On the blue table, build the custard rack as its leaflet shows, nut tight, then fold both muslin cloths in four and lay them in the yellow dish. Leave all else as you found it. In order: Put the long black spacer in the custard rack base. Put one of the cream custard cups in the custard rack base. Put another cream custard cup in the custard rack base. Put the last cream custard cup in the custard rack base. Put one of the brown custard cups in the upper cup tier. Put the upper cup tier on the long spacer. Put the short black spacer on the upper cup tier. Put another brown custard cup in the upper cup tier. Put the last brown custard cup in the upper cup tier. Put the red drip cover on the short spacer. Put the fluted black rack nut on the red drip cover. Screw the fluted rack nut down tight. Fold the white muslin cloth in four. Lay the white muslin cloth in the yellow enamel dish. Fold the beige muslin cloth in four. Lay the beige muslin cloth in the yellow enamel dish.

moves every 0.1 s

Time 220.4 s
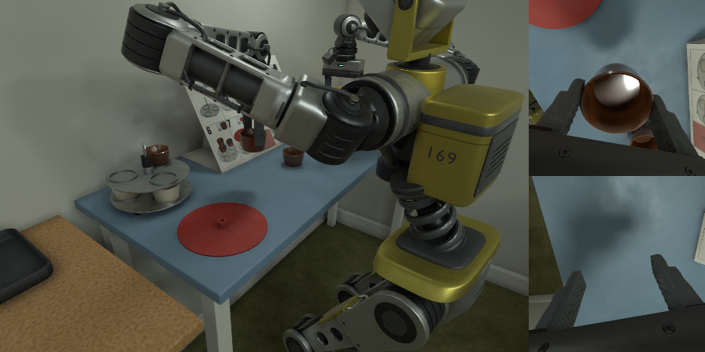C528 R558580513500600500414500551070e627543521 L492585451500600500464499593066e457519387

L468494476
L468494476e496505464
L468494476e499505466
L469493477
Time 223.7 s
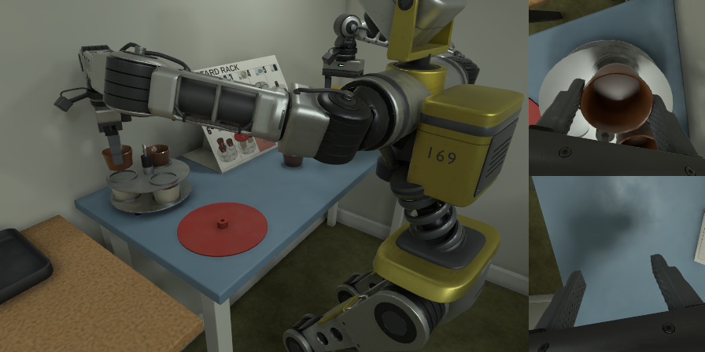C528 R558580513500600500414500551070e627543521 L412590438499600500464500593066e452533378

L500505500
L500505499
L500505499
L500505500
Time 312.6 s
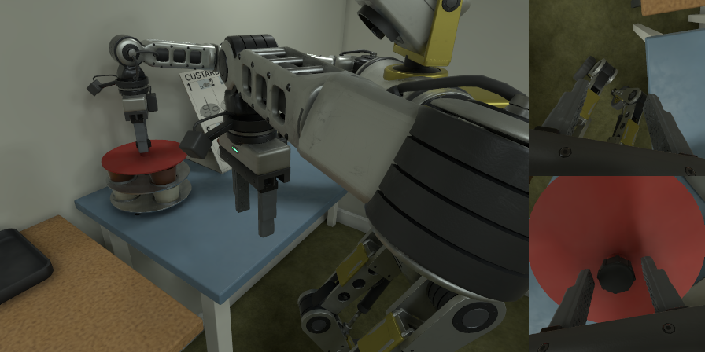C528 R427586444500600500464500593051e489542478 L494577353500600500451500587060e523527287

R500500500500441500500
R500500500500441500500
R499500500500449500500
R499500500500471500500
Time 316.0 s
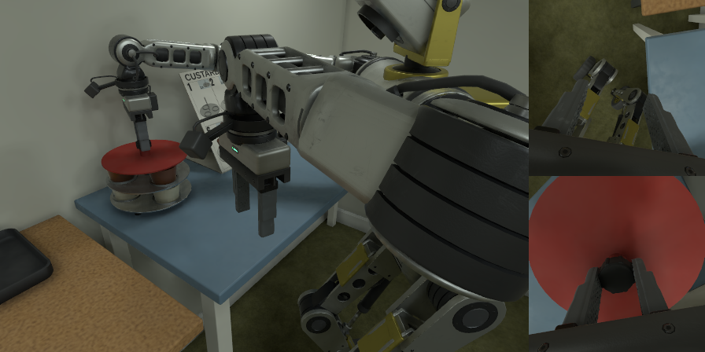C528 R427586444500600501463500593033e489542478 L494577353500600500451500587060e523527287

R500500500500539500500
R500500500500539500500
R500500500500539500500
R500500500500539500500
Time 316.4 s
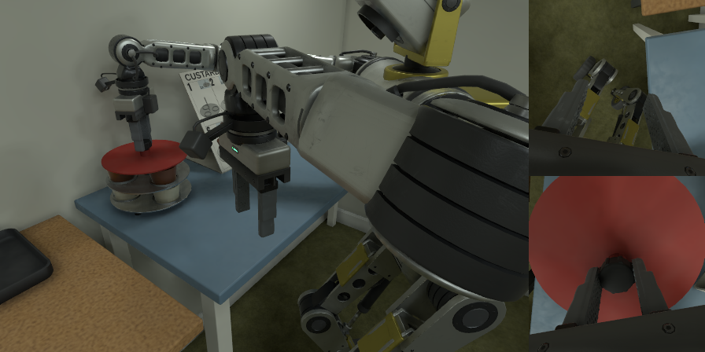C528 R427586444501600500521500598033e489542478 L494577353500600500451500587060e523527287

R500500500500540501500
R500500500500540501500
R500500500500539500500
R500500500500539500500
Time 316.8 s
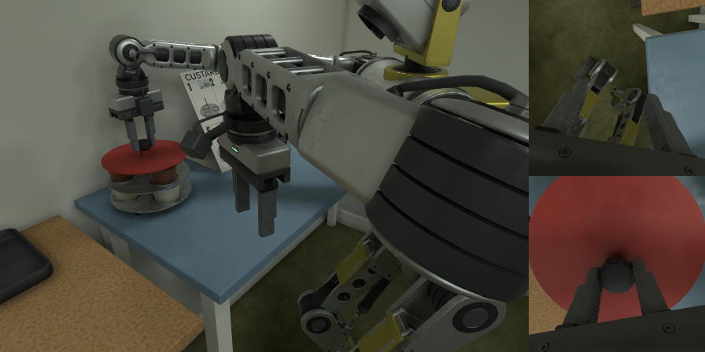C528 R427586444500600500573500569033e489542478 L494577353500600500451500587060e523527287

R500500500500539500500
R500500500500539500500
R500500500500539500500
R500500500500539500500
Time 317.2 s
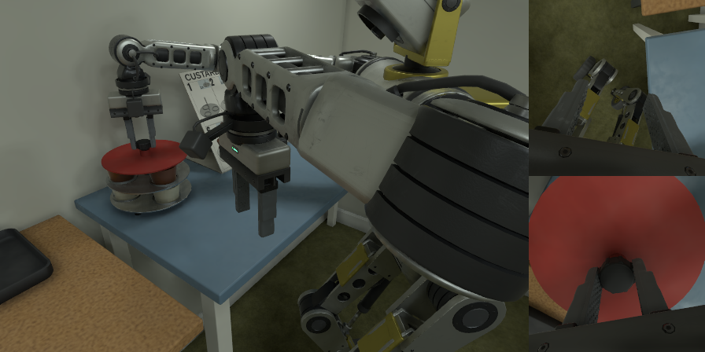C528 R427586444500600500599500516033e489542478 L494577353500600500451500587060e523527287

R500500500500539500500
R500500500500540500500
R500500500500535500500
R500500500500519500500
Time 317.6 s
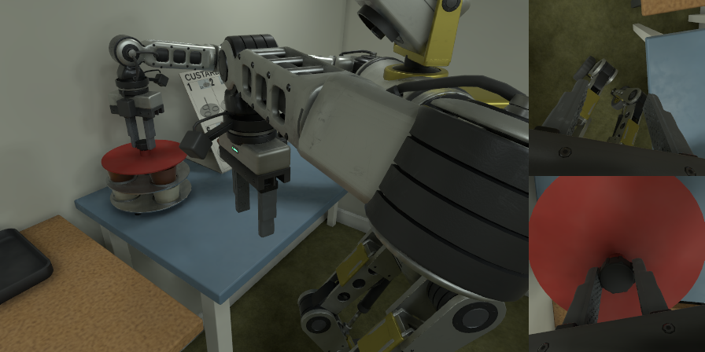C528 R427586444500600500593500464033e489542478 L494577353500600500451500587060e523527287

hold
hold
R500500500500500500518
hold
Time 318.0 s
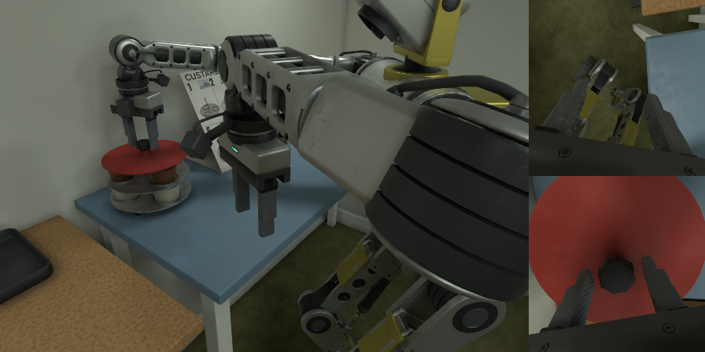C528 R427586444500600500593500462051e489542478 L494577353500600500451500587060e523527287

hold
hold
R500500500500492500500
R500500500500470500500
R500500500500450500500
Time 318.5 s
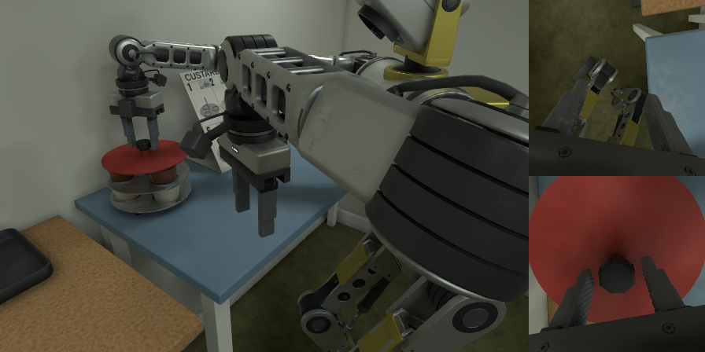C528 R427586444500600500598500482051e489542478 L494577353500600500451500587060e523527287

R500500500500443500500
R500500500500441500500
R500500500500441500500
R500500500500441500500
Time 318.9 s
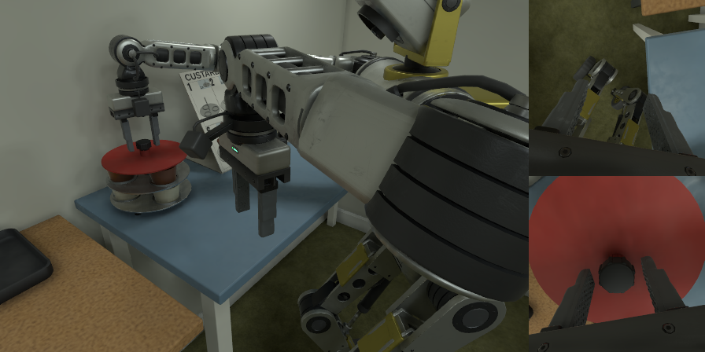C528 R427586444500600500576500565051e489542478 L494577353500600500451500587060e523527287

R500500500500441500500
R500500500500441500500
R500500500500441500500
R500500500500441500500
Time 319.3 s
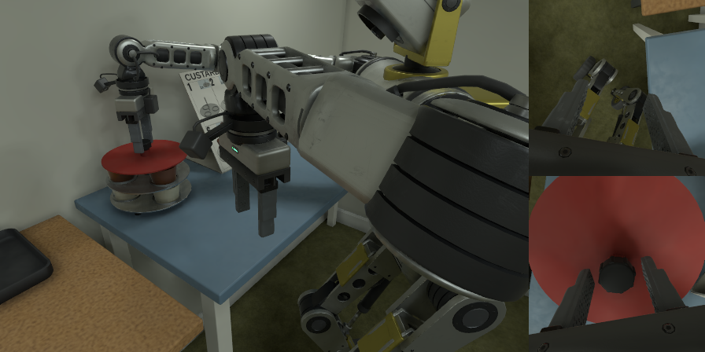C528 R427586444500600501497499600051e489542478 L494577353500600500451500587060e523527287

R499500500500441500500
R499500500500441500500
R500500500500441500500
R501500500500449500500
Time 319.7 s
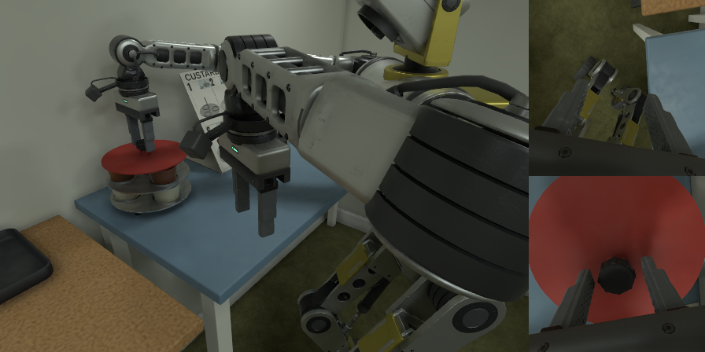C528 R426586444500600500420499560051e489542478 L494577353500600500451500587060e523527287

R500500500500471500500
R500500500
R500500500500499500500
hold
hold
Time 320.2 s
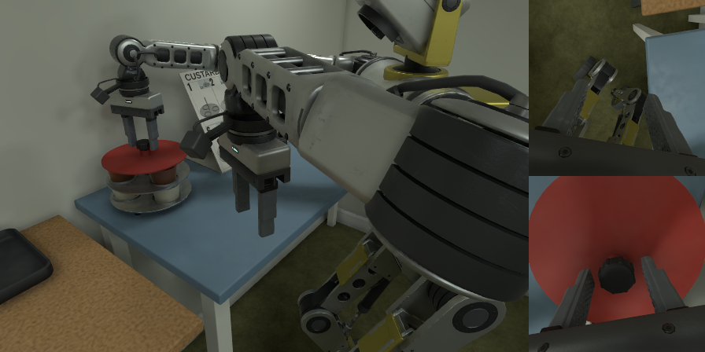C528 R427586444499600500407499537051e489542479 L494577353500600500451500587060e523527287

R500500500500500500497
hold
R500500500500500500497
hold
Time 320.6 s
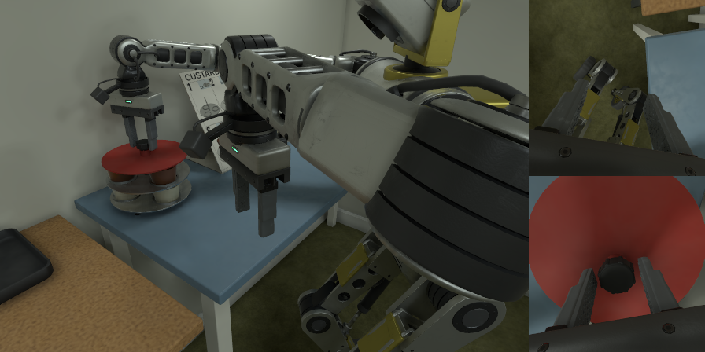C528 R427586444499600500407499537045e489542479 L494577353500600500451500587060e523527287

R500500500500500500497
hold
R500500500500500500497
hold
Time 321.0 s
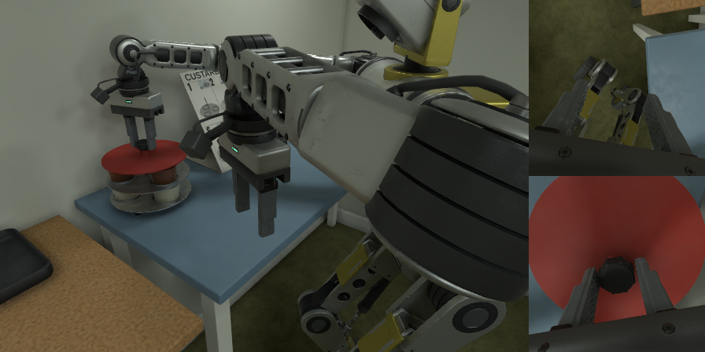C528 R427586444499600500407499537039e489542479 L494577353500600500451500587060e523527287

R500500500500500500497
hold
R500500500500500500497
hold
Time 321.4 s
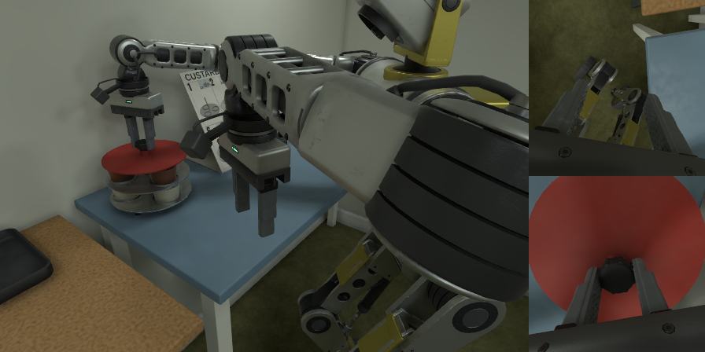C528 R427586444499600500407499537033e489542479 L494577353500600500451500587060e523527287

R500500500500500500497
hold
R500500500500500500497
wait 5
R500500500500505500500
R500500500500520500500
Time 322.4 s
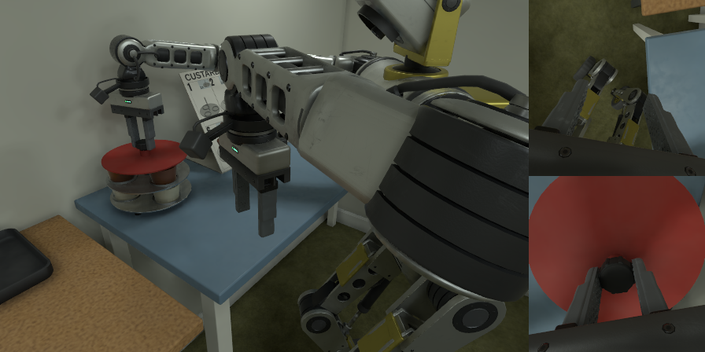C528 R427586444499600500410499544033e489542479 L494577353500600500451500587060e523527287

R500500500500534500500
R500500500500539500500
R500500500500539500500
R500500500500539500500
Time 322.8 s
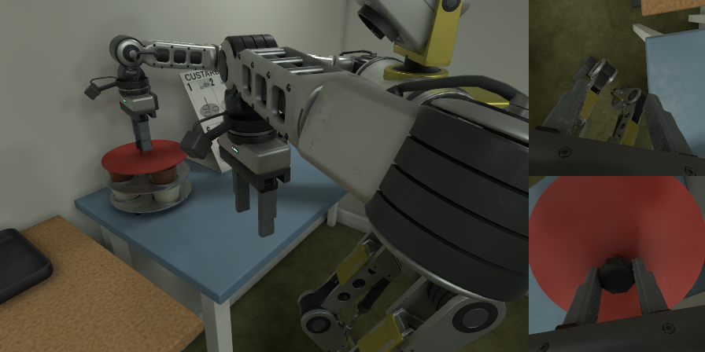C528 R427586444500600501449499586033e489542478 L494577353500600500451500587060e523527287

R500500500500539500500
R500500500500539500500
R500500500500539500500
R500500500500539500500
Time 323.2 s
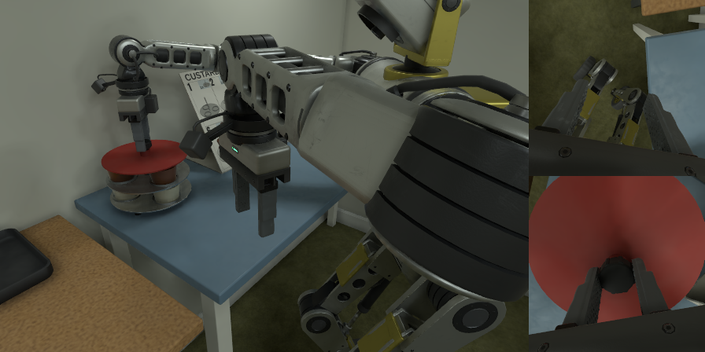C528 R427586444500600501506499600033e489542478 L494577353500600500451500587060e523527287

R500500500500539500500
R500500500500539500500
R500500500500540500500
R500500500500540500500
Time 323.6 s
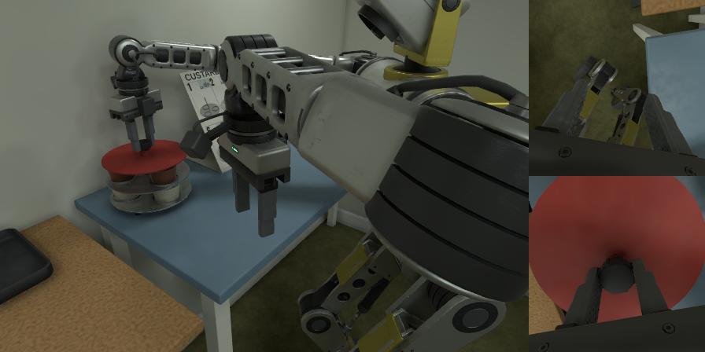C528 R427586444500600501562499579033e489542478 L494577353500600500451500587060e523527287

R500500500500539500500
R500500500500539500500
R500500500500540500500
R500500500500540500500
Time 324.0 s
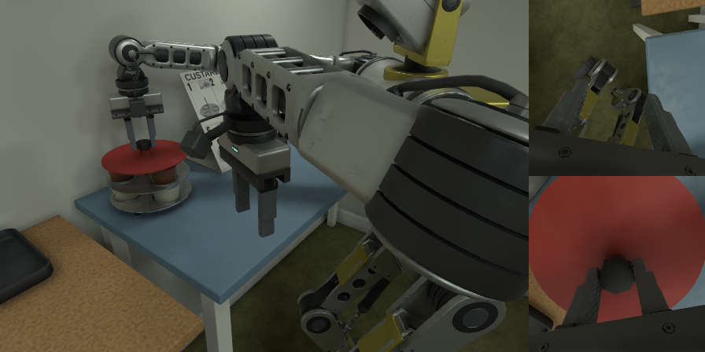C528 R427586444501600500595499531034e489542478 L494577353500600500451500587060e523527287

R500500500500537500500
R500500501500527500500
R500500501500518500500
R500500500500515500500
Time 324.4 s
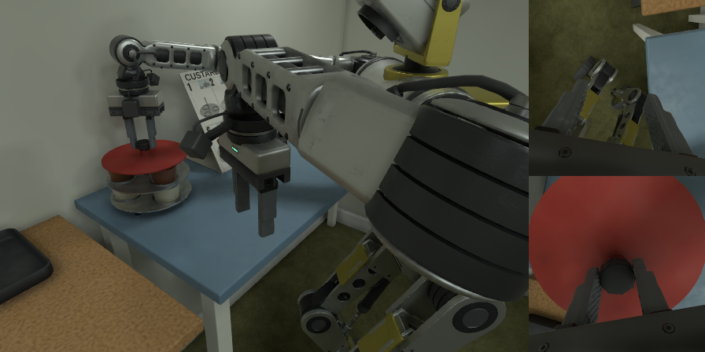C528 R427586445500600500600500495034e489542478 L494577353500600500451500587060e523527287

R500500500500499500500
hold
hold
R500500500500499500500
hold
R500500500500500500517
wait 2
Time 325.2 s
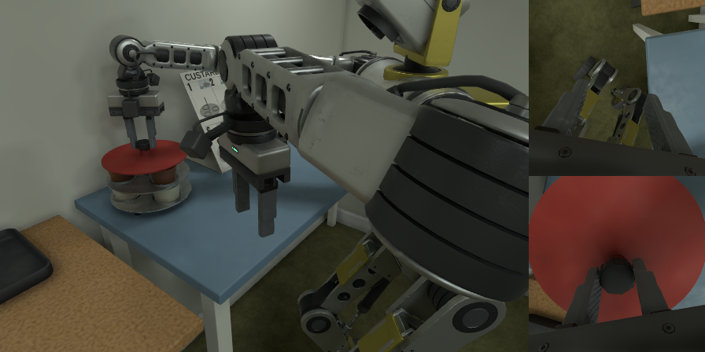C528 R427586444500600500600500498033e489542478 L494577353500600500451500587060e523527287

hold
hold
hold
hold
hold
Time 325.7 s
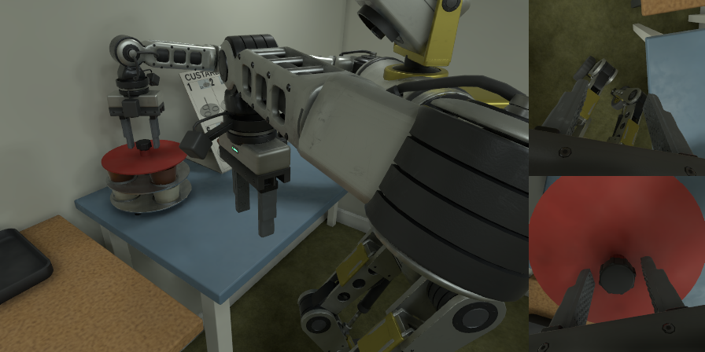C528 R427586444500600500600500498050e489542478 L494577353500600500451500587060e523527287

R500500500500494500500
R500500500500477500500
R500500500500461500500
R500500499500455500500
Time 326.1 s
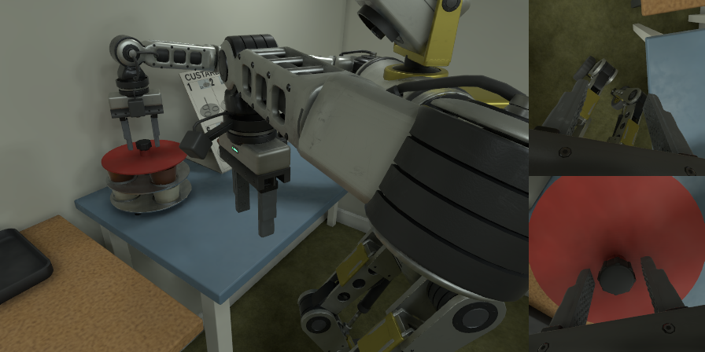C528 R427586445500600500595500530050e489542478 L494577353500600500451500587060e523527287

R500500499500460500500
R500500500500478500500
R500500500500493500500
hold
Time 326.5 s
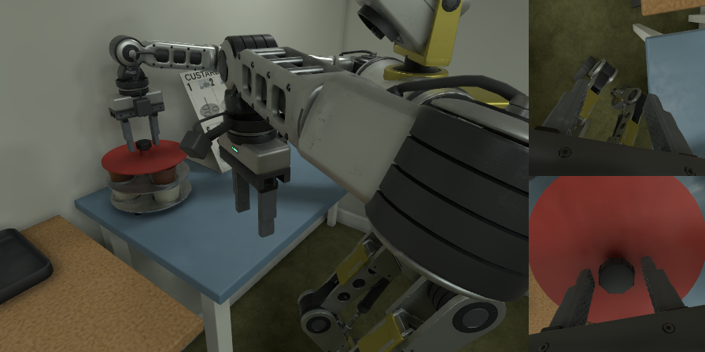C528 R427586444500600500578500563050e489542478 L494577353500600500451500587060e523527287

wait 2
R500500500500501500493
hold
R500500500500500500493
hold
